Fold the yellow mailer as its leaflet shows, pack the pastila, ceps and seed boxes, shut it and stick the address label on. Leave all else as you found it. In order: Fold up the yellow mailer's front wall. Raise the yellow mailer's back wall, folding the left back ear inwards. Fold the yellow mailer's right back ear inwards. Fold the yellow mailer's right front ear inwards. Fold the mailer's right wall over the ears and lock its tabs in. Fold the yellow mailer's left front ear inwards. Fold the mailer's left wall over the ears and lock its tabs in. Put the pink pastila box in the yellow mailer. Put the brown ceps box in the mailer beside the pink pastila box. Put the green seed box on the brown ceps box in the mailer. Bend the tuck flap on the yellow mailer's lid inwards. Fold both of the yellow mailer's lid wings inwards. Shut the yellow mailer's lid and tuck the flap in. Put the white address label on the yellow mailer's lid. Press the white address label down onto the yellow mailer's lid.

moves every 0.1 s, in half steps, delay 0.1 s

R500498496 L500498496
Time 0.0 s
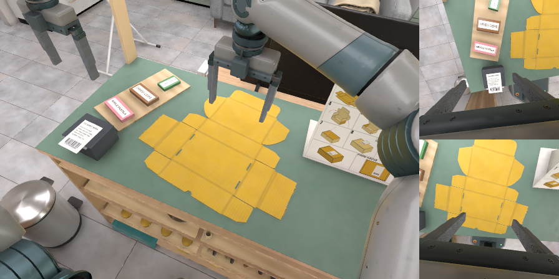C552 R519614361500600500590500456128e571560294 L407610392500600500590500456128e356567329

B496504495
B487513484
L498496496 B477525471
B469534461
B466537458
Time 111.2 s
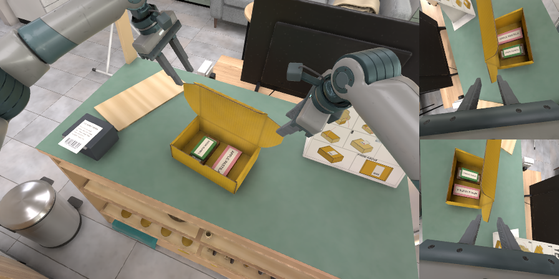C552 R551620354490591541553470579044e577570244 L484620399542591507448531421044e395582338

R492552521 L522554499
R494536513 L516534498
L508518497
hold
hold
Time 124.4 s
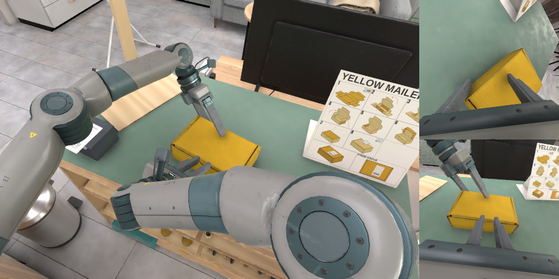C552 R499645339546556569584500445026e530555264 L508661382545584470541450424101e422601339

R537452459 L502500502
R523470475 L507474507
R511486489 L507442509
L504406503e531450486
L499386494
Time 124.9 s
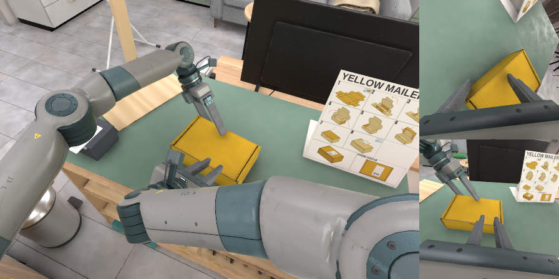C552 R505636332545556569584500445026e537548256 L509659384545584470542451424100e424601338

L495384489
L494408487
L497444490
hold
L499490494
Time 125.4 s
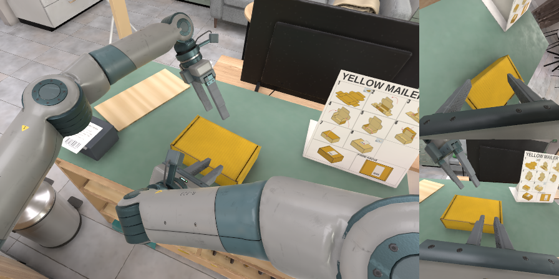C552 R505636332546556569583500445026e537547256 L509640383544585471542452423100e425590336

hold
hold
hold
hold
B501499505
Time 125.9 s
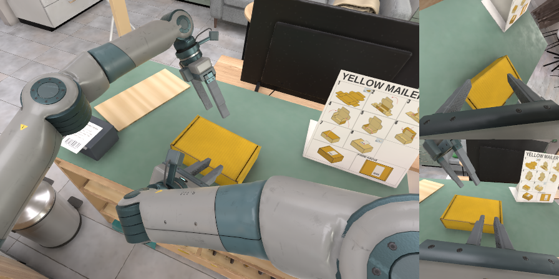C552 R505636332546556569583500445026e537547256 L509639383544585471542451423100e425589336

B503498518
B507496536
B510495551
B511494560
B510494559
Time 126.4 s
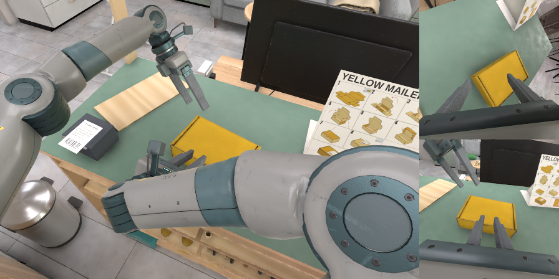C552 R492636340537556574589500455026e532547266 L489639391547585476551452429100e414589335

B509494551
B507496536
B503498518
hold
hold
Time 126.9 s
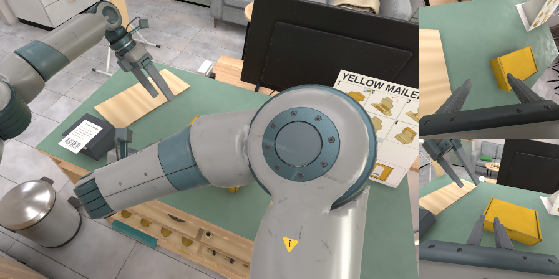C552 R474636347527556578594500467026e523547282 L465639398550585483560451436100e395589331

hold
hold
hold
hold
hold
R478498501504482486514 L518484468500500500460
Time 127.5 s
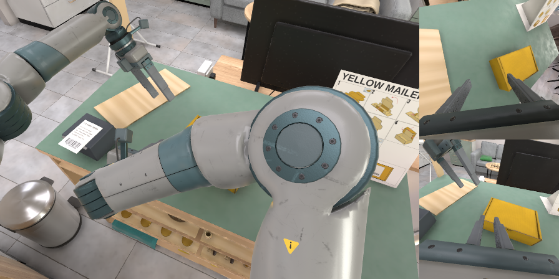C552 R474636347527556578594500467026e523547282 L465639397550585483560451436100e396589331

R453498504506460471500 L534470442500500500460
R422498508510436451500e448492499 L547456415500500500460
R400496507514420439500e440486494 L553448404500500500466
R388498508517410432500e439484492 L557446399
R382500507515406429500e464498499 L559446399
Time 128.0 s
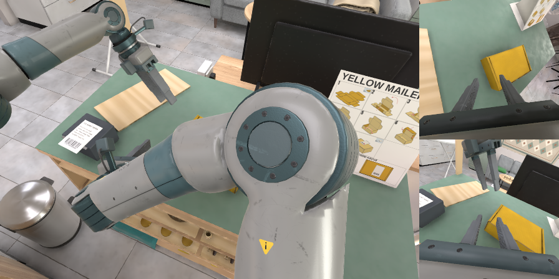C552 R464636349515548587598479494040e516546281 L471634387550585483560452436043e387584330

R382504505515404429500e485506504 L557450404
R381506503515404429500e507514511 L549456416
R381506499515404429500e513510508 L534468442
R381506497517402428500e515510508
R381506497517402428500e508502501
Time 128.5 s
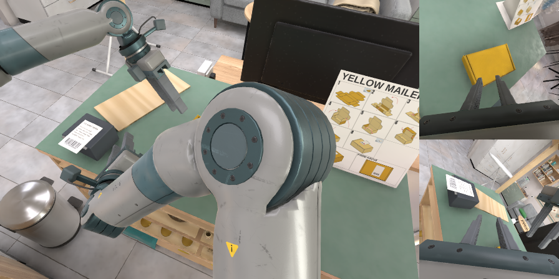C552 R440637350477540589561435545040e511546281 L481625370550585483560452436036e383575326

R384508495517402430500e485490492 L503496494
R388510494515404429500
R394510492515406431500
R410510490512420439500
R430508493510434453500
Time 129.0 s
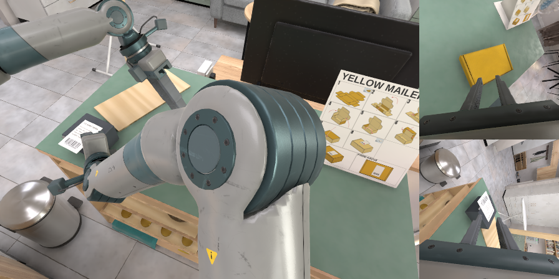C552 R419639350448550570494417555040e505543279 L482624368550585482560451436036e383574326

R458504495506458471500
hold
hold
hold
hold
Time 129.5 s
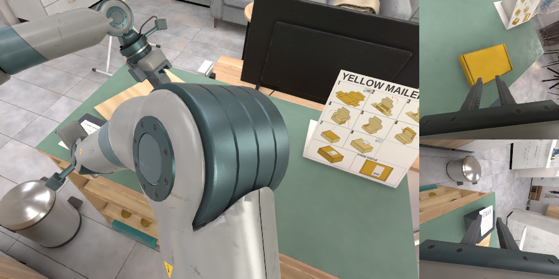C552 R408641349441562552454421541040e499542277 L482624368550585482560451436036e383574326

hold
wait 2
R498496498 L502498498
L502498500
hold
hold
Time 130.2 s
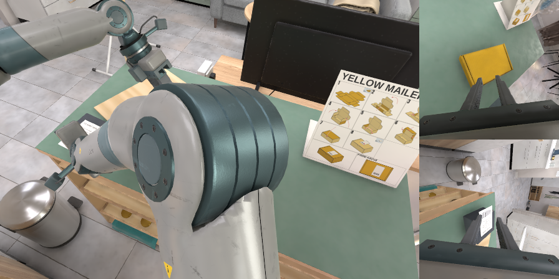C552 R407641349441562552454421541040e498542277 L482624369550585482560451436036e383574326

hold
R498518500514500514500
R496536503528500530500 L501498496
R494556503539500543500e602672616
R495558505544500550500e602714616
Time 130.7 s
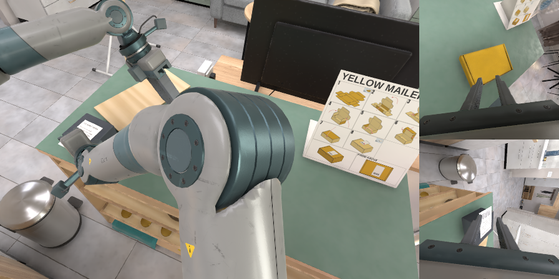C552 R406643349437555555458417536040e503547282 L482624368550585482560451436036e383575326

R489552505542500550500e590730598
R485546506539502543500e573732576
R480532512526502532500
R475522519516502518500
R473512525
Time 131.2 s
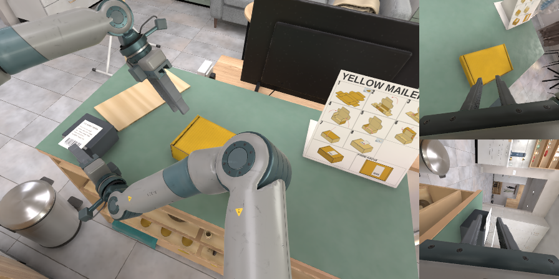C552 R403654352426517566487401511040e519587300 L482624369550585482560451436036e383574326

R471508524
R478506517
hold
hold
hold
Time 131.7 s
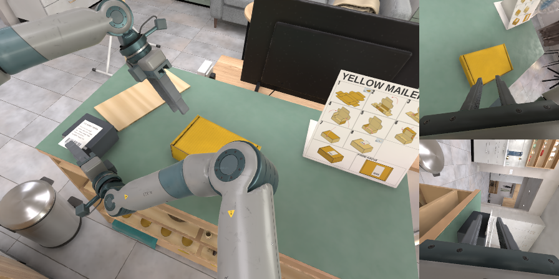C552 R399656356426514566489401509040e516596302 L482624369550585482560451436036e383574326

hold
R500496498500500500460
hold
hold
hold
hold
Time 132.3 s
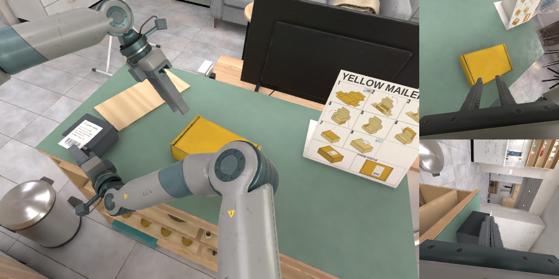C552 R399656356426514566489401509000e516596302 L482624369550585482560451436036e383574326

hold
hold
R501490494
R499478492
R496460485e493466495
R493448479e495450491
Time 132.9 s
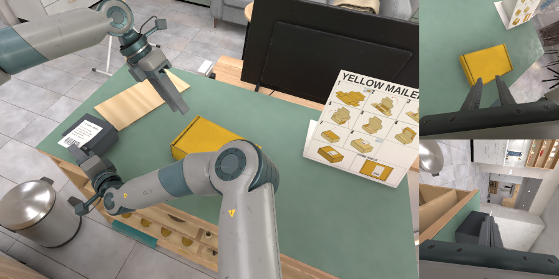C552 R398654356426514566489401509000e516595302 L482624369550585482560451436036e383575326

R495434473e493444489
R502428472e504440486
R541430477500502502500e542442483
R589438483498502504500e587452479
R632450493497504506500e633464473
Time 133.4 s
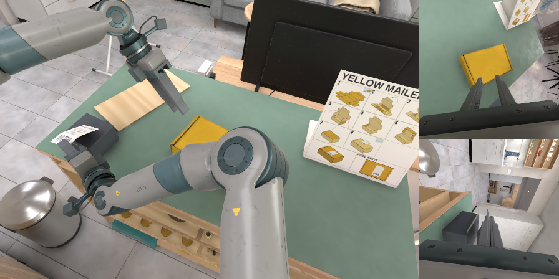C552 R400642352427514566490401510000e516583299 L482624369550585482560451436036e383574326

R656462496495504505500e654480465 L504498499502502500500
R665470499495504505500e665494457 L510498499510520501500
R667478499495504505500e666504449 L518498502518540502500
R669482500497504506500e667514439 L528498506526562503500
R669488500497504506500e662520430 L533500508530574504500
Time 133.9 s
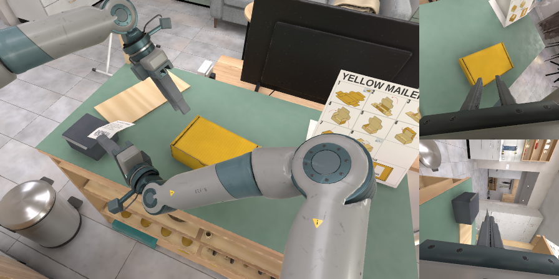C552 R431635351428514568494401513000e545578292 L484624369547586481551455427036e385575327

R669490500497504506500e660530420 L537498511534580504500
R670494498497504506500e657538409 L537498511536582505500
R670498496497504506500e652548399 L535498511536582505500
R670502496497504506500e643558391 L535498511536584503500
R668506496497504506500e638572383 L535498513536584505500
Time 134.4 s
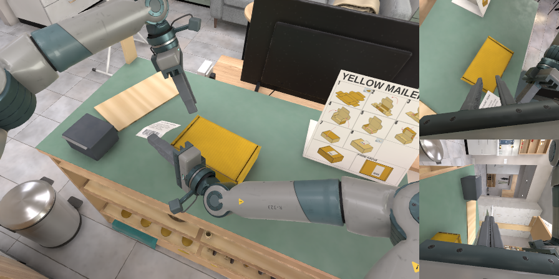C552 R466634351430512570498401515000e577582276 L491624372534592479503477403036e406576327

R666510495496504503500e627582377 L535498513536582505500
R662514495496504503500e615596374 L533498512534576504500
R654516494498504504500e599608376 L527498512530566504500
R634516493498502504500e577616389 L517498508520546503500
R612516494498502504500
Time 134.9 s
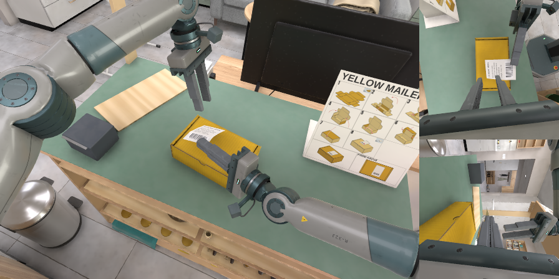C552 R495636351431512571501402518000e602598251 L497624375522596485456496410036e425576323

R575512496
hold
hold
hold
hold
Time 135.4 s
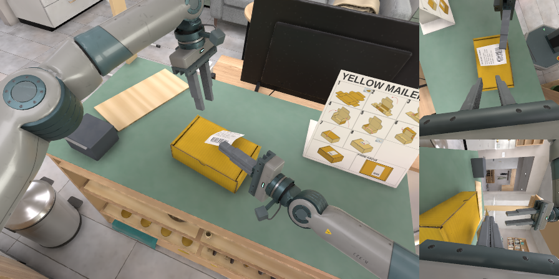C552 R511638350431512572503402519000e610613238 L499624376520597487446499416036e429576322

hold
hold
hold
R492496497 L493500495
hold
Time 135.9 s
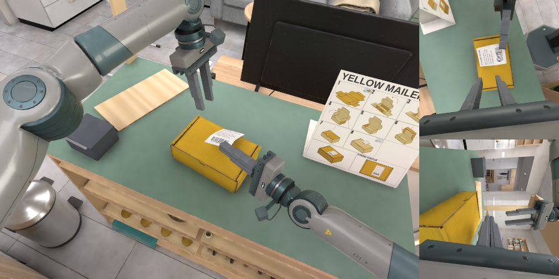C552 R511639350431512572503402519000e610614237 L499624376520597487447500415036e429576322

R492496499
hold
hold
hold
R495510495 L507516489
R493522495 L520534482
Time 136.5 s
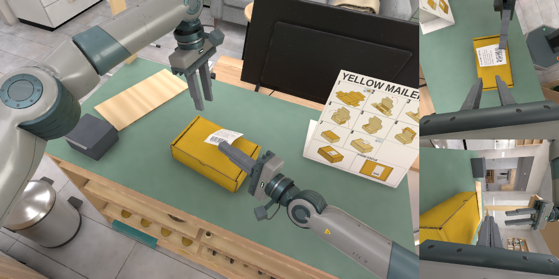C552 R510638350431511572503402519000e610613238 L498624375520597487447500415036e428576323

R493532495496502501500 L533550478
R493534495491502505500 L537556477
R493530493485502510500 L540558475
R493526493476500515500 L538556475
R493524491472500517500 L538556475e522528499
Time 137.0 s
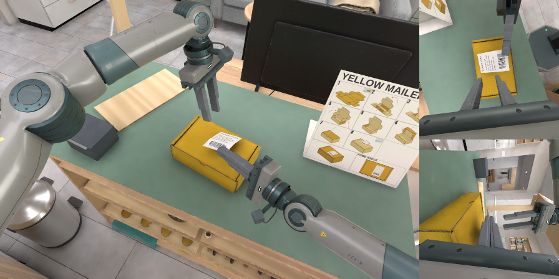C552 R510643350432512572505402521000e610615239 L504632372520597487447499415036e428580324

R493524491471500518500 L540556475500502498500
R493526491474500517500 L538554475
R491528491478500515500 L535554476
R493520493485500510500 L527554481
L516554486
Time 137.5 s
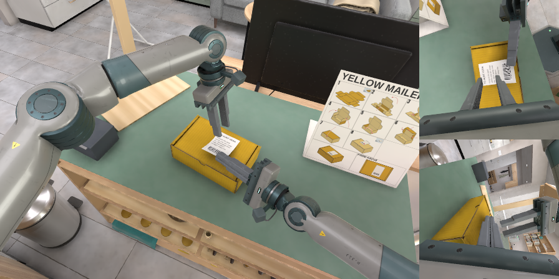C552 R509650348430517569517410540000e610620238 L513645367520597487446500416036e432586324

L507548491
L503542492
L501534494
L499526496
L497518496
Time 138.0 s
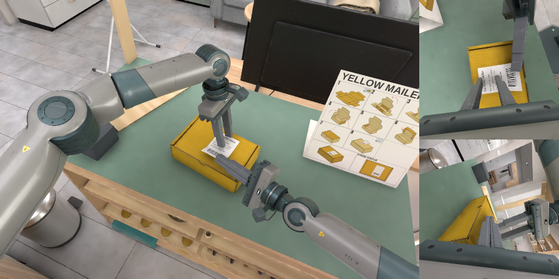C552 R509651348430518569519412543000e610621238 L516655366520597487446500416036e432591325

hold
hold
hold
R496496498500498500518
hold
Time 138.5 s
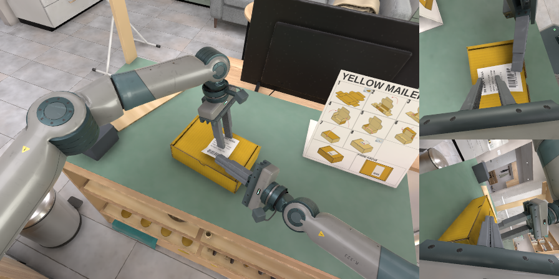C552 R509652348430519569519412544000e609621238 L516655366521597487446500416036e431591325

R495498495 L498512498
hold
R505498491
R519494478
R535490464500500498500
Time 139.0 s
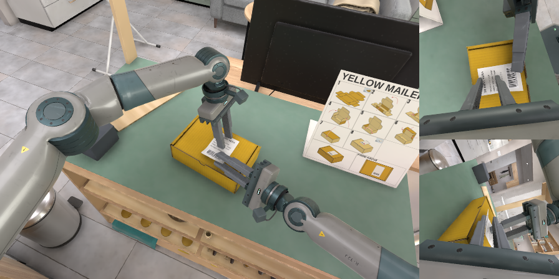C552 R509651348429518568519412544018e610622238 L516655366521597488446501416036e431592325

R546486454501500496500
R538486458501500492500
R518488472502498486500e511470475
R500490488505496480500
R488494496505494476500
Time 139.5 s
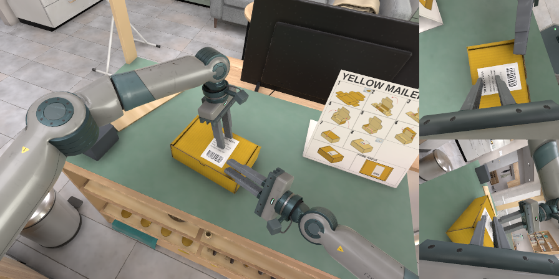C552 R516650341430520568517411543018e613621227 L516655366521597488446501416036e431592325

R486494500505494474500
R486494500503496474500
R486494500504496472500
R486494500504496468500
R488494502505494464500e447340552
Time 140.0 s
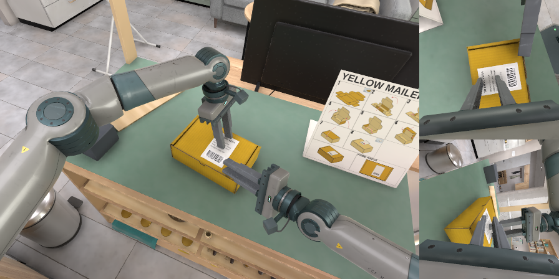C552 R514648340431529566500408540018e611602233 L516655366521597488446501416036e431591325

R487494504505494464500e439356549
R489496505505496464500e436374544
R488504502504496466500e438398542
R490514503504496470500e447428539
R494528501503498480500e468468532
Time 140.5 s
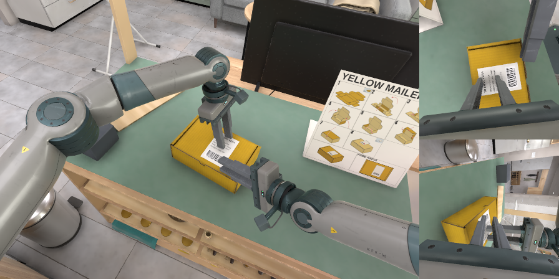C552 R511648341437542565477410536018e600573243 L516655366521597488446501416036e431592325

R496534501e487502525
R498528500501500496500e498518516 L491512489e494498503
Re503516508 L485512476
L476512465
L471512456
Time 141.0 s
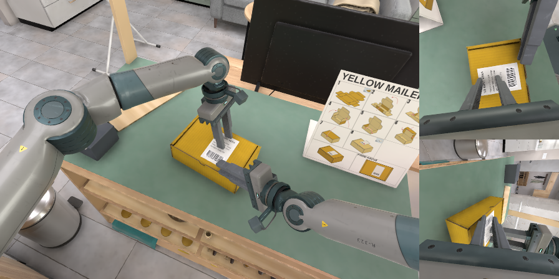C552 R510652341440546565469411534017e597570247 L515655365521597488446501416037e430590326

L470510454
L472510454
L471510456
L471508456
R498492502 L476494465
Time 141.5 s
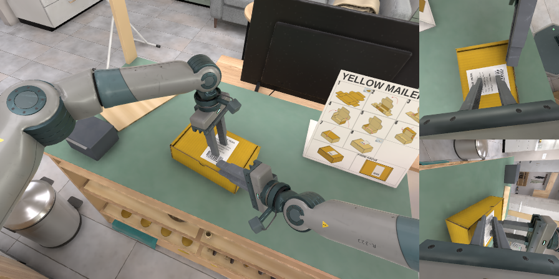C552 R511652341440546565469411534017e597570246 L511656358521597489446502416038e419587328

R498474502 L485476476
R498458502 L492460487
R498448500 L497446494e507472491
R497456496 L497456496500500500500e509478493
hold
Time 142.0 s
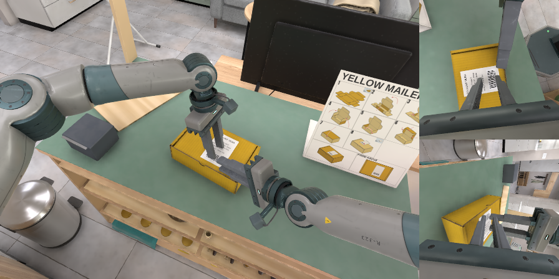C552 R511648341440547565469412535018e596567244 L508651354521597487446500416036e416584328

hold
hold
hold
hold
hold
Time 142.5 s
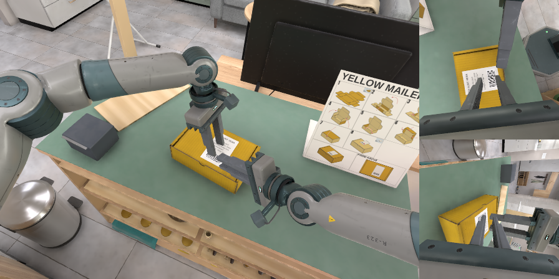C552 R511644341440547565469412535018e596565243 L508648354520597487446500416036e416582327

hold
R500498500 L498498500
hold
L498498500
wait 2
R519484480500500498540 L481482506500500500540
